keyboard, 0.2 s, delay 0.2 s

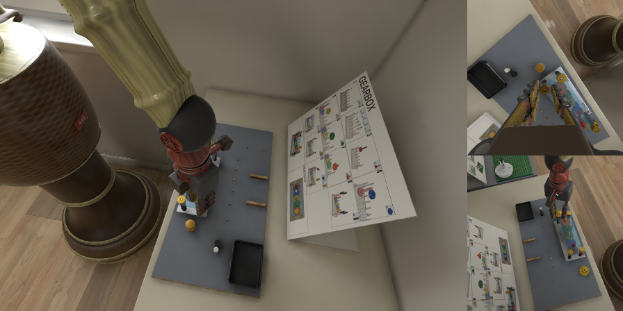R -53 509 216, -1 100 0, -74 -1 68, 28. Base. Camera 606, 5 82 57, 100 -6 0

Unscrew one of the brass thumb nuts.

> e11 x11
